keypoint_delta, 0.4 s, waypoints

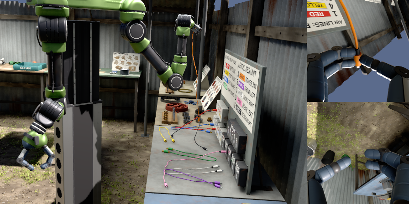R -417 572 1148, 13 97 -23, 87 0 50, 24, tips 0 -21 130, 12 20 130, -12 20 130. L 276 31 2102, 63 33 71, -52 -50 69, 6, tips 0 11 128, 12 -12 130, -12 -11 130. Base. Camera 766, 1 24 97, 100 -5 0

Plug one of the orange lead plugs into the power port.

R500500500496500498504500502t500499500i500500500m500500500 L500500500503503496497497504t500487493i500515491m500516488 B500500500
